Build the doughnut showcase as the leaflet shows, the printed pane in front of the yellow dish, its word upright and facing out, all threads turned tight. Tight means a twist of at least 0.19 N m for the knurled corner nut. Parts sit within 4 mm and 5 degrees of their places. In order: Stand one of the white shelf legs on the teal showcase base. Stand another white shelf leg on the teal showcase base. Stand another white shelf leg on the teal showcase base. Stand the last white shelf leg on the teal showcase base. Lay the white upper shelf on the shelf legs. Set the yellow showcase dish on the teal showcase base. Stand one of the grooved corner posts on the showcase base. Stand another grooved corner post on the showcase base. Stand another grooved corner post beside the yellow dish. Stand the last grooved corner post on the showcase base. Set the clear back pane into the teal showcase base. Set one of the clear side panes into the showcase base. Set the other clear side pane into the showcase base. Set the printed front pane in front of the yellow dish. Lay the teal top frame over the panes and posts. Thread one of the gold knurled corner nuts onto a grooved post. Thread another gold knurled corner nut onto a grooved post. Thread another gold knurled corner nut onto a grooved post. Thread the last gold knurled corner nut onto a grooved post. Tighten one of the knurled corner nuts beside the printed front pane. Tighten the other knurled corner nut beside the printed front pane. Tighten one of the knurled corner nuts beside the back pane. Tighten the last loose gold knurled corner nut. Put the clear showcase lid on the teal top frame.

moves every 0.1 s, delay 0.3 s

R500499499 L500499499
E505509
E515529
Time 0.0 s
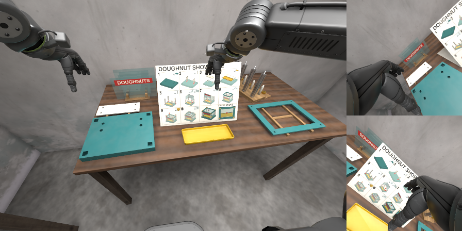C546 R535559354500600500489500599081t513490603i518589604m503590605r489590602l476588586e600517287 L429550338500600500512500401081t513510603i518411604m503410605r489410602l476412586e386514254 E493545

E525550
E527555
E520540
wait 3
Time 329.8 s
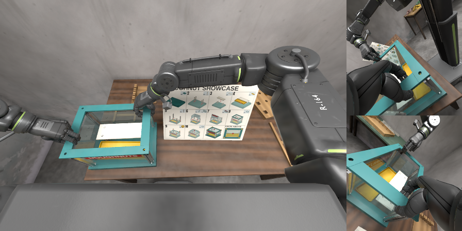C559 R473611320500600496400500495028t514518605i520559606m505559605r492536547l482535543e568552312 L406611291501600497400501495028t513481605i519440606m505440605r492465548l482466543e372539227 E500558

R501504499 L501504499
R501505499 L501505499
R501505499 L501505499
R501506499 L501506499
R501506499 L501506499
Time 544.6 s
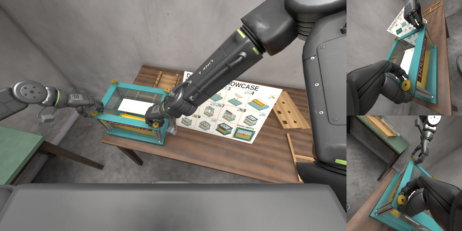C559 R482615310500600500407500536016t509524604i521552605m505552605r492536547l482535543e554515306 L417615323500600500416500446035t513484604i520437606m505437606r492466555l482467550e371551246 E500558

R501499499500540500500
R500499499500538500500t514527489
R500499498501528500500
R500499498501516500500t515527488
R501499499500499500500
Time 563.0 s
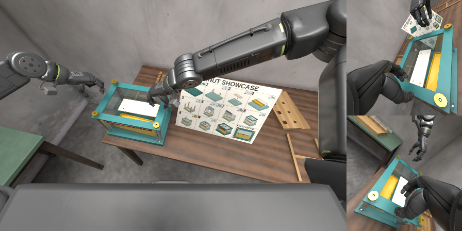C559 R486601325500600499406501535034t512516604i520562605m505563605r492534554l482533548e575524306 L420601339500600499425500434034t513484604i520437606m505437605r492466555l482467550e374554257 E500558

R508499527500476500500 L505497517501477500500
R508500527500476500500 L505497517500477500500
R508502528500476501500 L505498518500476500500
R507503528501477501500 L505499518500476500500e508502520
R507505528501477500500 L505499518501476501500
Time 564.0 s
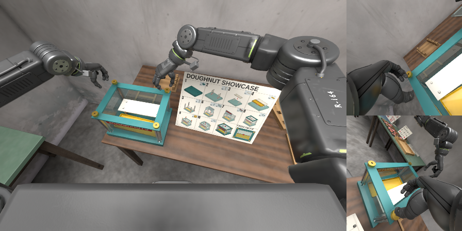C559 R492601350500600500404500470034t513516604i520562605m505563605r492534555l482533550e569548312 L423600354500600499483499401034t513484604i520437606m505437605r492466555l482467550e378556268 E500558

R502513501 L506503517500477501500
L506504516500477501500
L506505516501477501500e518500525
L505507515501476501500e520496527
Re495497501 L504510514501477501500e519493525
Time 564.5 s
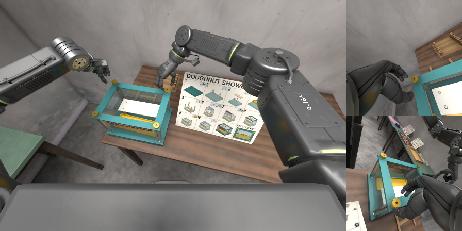C559 R493608355499600500414499450034t513516604i520562605m505563605r492534555l482533550e559554313 L425601362501600499517499401034t513484604i520437606m505437605r492466555l482467550e384558277 E500558

L503512511500478501500e519494523
L502513507500483500500e515497517
L501514503500488500500e511498512
L501511500501493500500
hold
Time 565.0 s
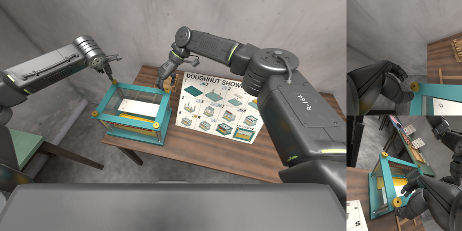C559 R493608356500600500414500449034t513516604i520562605m505563605r492534555l482533550e558554313 L426604369500600500548500412034t513484604i520437606m505437605r492466555l482467550e391557287 E500558

hold
hold
hold
R500505498499499500500 L502505498
R500511498 L502510498e503500503
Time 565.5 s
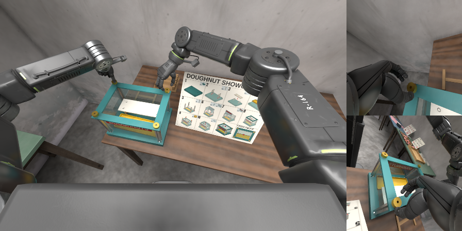C559 R493608356500600500414500449034t513516604i520562605m505563605r492534555l482533550e558554313 L426608370500600500558500418034t513484604i520437606m505437605r492466555l482467550e393557290 E500558

R499515498 L502514498e503500503
R500514499 L501513499e503499503
Le502499502
hold
R501501498
hold
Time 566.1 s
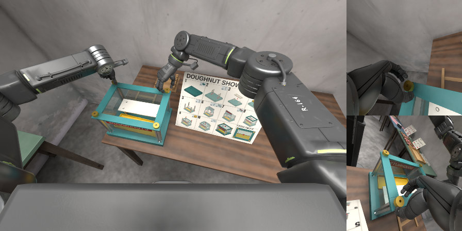C559 R492612355500600499414500448034t513516604i520562605m505563605r492534555l482533550e556556313 L427613369500600500557500418034t513484604i520437606m505437605r492466555l482467550e393557290 E500558

hold
hold
R501499498500501500500t500504500i500496500m500496500 L501500499500502500500t500495500i500506500m500505500
R502499498500503500500 L501500499500503500500
R502499498500504500500m500496500 L501500499500504500500t500495500i500506499m500505500
R502500499500505500500t500503500i500496500m500496500 L501500498500505500500t500496500i500507500m500505500
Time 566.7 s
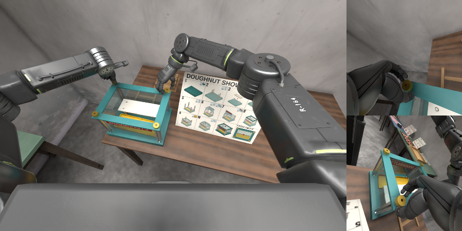C559 R492614355500600499414500449034t513516604i520562605m505563605r492534555l482533550e556557313 L427614369500600500557500418034t513484604i520437606m505437605r492466555l482467550e393557290 E500558

R501500499500504500500t500503500m500496500 L501500498500505500500t500496500m500505500
R501500498500508500500t500503500i500496500m500496500 L501499499500508500500i500505500m500505500
R501499499501524500500t500503500i500496500m500496500e523493499 L501499499500525500500i500502499m500501499
R501499499501542500500t500499500m500495500 L501500499499546500500t500492498i500503498m500503498r500500498l500500499
R502499498501557500500i500501500m501500500e543473495 L501500498500562500500t501486496i499505498m500505497l501500498
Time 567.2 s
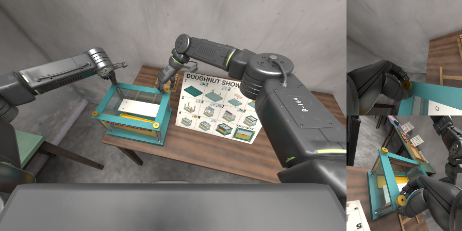C559 R492614355500600499412500453022t513521604i520556605m505556605r492534555l482533550e558557313 L427614369500600500552500415020t513478604i520446606m505445606r492466555l482467550e392557289 E500558

R501499497500562501500t501506499i499498499m500499499l500500499 L500499497500567500500t500485496i499506498m500506498r500500497
R501498497500557502500t502513497i499496499m500497498r500500497l500500498e516450495 L499498498501562499500t500486496i499507498m500507498l501500498
R500498498500549502500t502516496i499493498m499493497 L499498500502553499500r500500498l500500498
R501498498500543502500t502514496m500492497l500500498 L499498501502547499500r500500498l500500498
R501499498500540501500i499492498r500500498l500500498e465443495 L500498501501543499500r500500498l500500498
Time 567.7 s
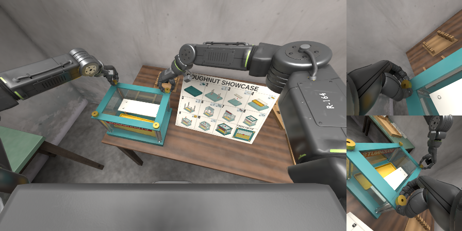C559 R492614356502600500401502515021t512522604i520555605m505555605r492534555l482533550e570549312 L427614369499600498486498401017t514476604i520447605m505445605r492466553l483467548e387556283 E500558

R502499497499538501500r500500498e476468497 L500498500501542499500
R501499497499537501500r500500498l501500498e494499501 L501498499501541499500r500500498l500499498
R501499499500539501500r500500498 L502498499500542499500
R502499500501547500500e502526506 L502498500500551499500
R501498500501556500500r499500498l500500498e492534508 L502498500500555499500t499487496r500499498l500499499e545504541
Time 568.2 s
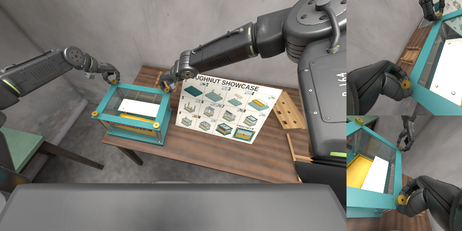C559 R493614355501600499427501568018t512523604i520555605m505554605r492534551l482533547e564527310 L426614370499600499429499430017t514476604i520447605m505445605r492467550l482467545e388558284 E500558

R501498500501563500500 L502498499500543499500
R501498500501561500500e467518506 L503498499
R501498498501544499500 L503498499500509500500
R500498497t503513497r500501499l500501499 L502498499t497486496r500499499
hold
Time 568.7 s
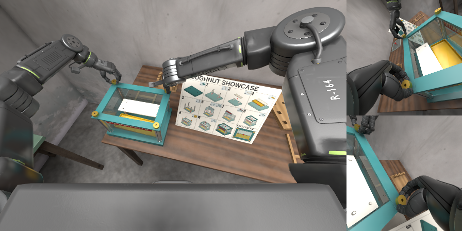C559 R493614356500600499490501599018t511523604i520554605m505554605r492534549l482533544e563536312 L426614369500600500401500487017t515477604i520448605m505446605r492466548l482465543e399560295 E500558

hold
hold
L501499498
Rt504513496i498492497r500501499l500501499 L501499498500500500500
Lt496485496i499505499m500505498r499499500
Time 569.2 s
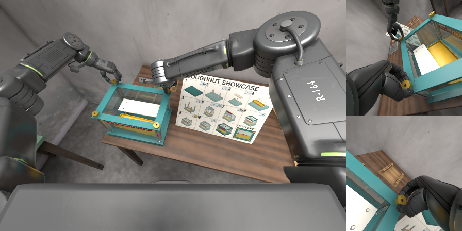C559 R493614355500600500519500598018t512523604i520555605m505554605r492535548l482534543e555538313 L427614369500600500400500491017t515477604i520448605m505447605r492465547l482465543e402560297 E500558

hold
hold
R501499499500498501500t501508498i499495499m500496499 L502499499500498501500t498492498i499503499m500503499
R501499499500494501500t500501500i500499500m500499500 L503499500500494501500t500499500i500501500m500501500
R501499499500476501500t500499500i500501500m500501500e522504499 L503499500500474501500t501501500i500499500m500499500r501500500
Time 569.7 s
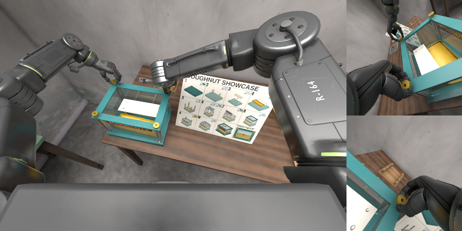C559 R493614355501600500519500598018t513523604i520555605m505554605r492535547l482535542e555538313 L426614369501600500400501492017t513477604i520448605m505446605r491464547l482465543e402560297 E500558

R501499499500457500500t500498500i500501500m500502500 L502499500500453501500t501501500i500498500
R502500499500443500500t500498500i500502500m500503500 L501499498500437501500t500501500i500497500m500498500
R502499498500438500500t500498500i500503500m500503500 L501498497501432500500t500502500i500497500m500497500e466483467
R502499498500439501500t500495500i500506500m500506500r500499503l500499503 L502498497501434499500t500506500i500492500m500493500r500501501l500501502
R502499499500443501500m500506500 L503498498502439498500t499505500r500503503l500501503
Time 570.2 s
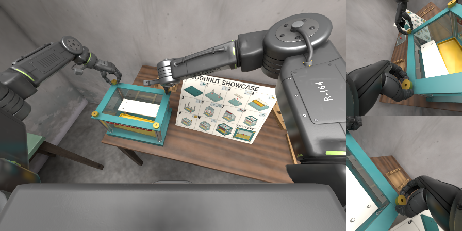C559 R492614355500600499489501599023t513521604i520556605m505556605r492535547l482535542e560538312 L426614370498600499408498461022t514479605i520445606m505445605r492464547l482465543e396560292 E500558

R502499500501447502500t500497500r500499506l501498505 L504498498502443498500t499503500r500501505l500501502
R501498502501450502500l500500503 L503498499502445499500r499501504l501501504
R501498501501450502500e509538501 L502497500502445500500
R501499500500447502500r500499502l500500501 L502497500502441501500r500500502l500500503
R501499499500441502500r500500502l500500501 L501497500502436501500r500500502e523502526
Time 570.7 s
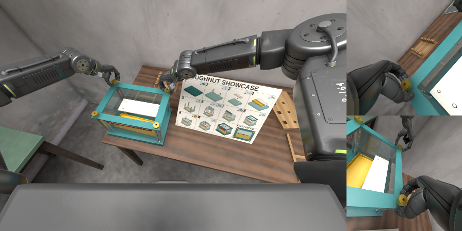C559 R493614355502600499420502560034t513516604i520562605m505563605r492534551l482534546e571538311 L426614369499600498472498404034t513484605i520437606m505438605r492466551l482466546e386553283 E500558

R501499498499436502500 L501498500502444501500l500500502
R500499498499433502500l500500501 L500498500501464501500r500500502
R500500497500445502500r500500501l501499502
R499499496500466502500
hold
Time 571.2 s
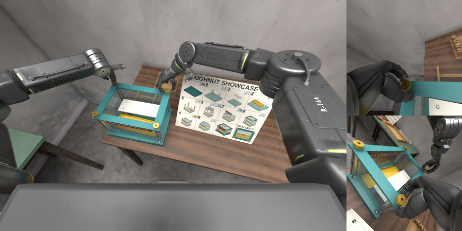C559 R493614356501600500401501485034t513516604i520562605m505563605r492534555l481534548e569554311 L427614369501600500550500413035t513484605i520437606m505437605r492466554l482467550e391554289 E500558

hold
hold
hold
L501500499
hold
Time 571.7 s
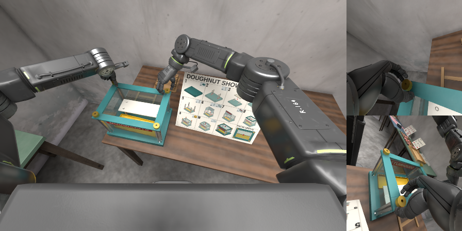C559 R493614355499600500414499449034t513516604i520562605m505563605r492534556l482533550e557560313 L427614369500600500557500418035t513484605i520437606m505437605r492466555l482467550e394554291 E500558

hold
L501500498
hold
hold
hold
Rt500501500m500499500 Lt500498500i500501500
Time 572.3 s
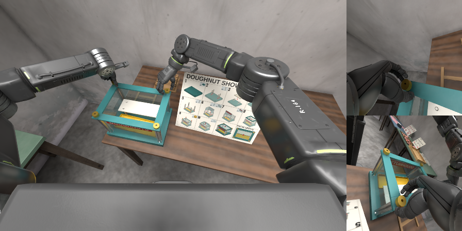C559 R492614355499600500414499449034t513516604i520562605m505563605r492534556l482533550e557559312 L427615369500600500557500418035t513484605i520437606m505437605r492466555l482467550e394554291 E500558

R501500499500501500500t500505500i500495500m500495500 L500498500500501500500t500494500i500506500m500505500
R501500499500503499500 L500498500501503500500
R501500499500505499500t500505500i500495500m500494500 L500498500501504500500t500494500i500506500m500505500
R501499499500505500500t500504500i500495500m500494500 L500499499500505500500t500495500i500506500m500505500
R501499499500505500500t500504500i500495500m500494500 L501499499500505500500t500495500i500506500m500505500
R501499499500507500500t500504500i500495500m500494500 L501499499500508500500t499500500m500505500
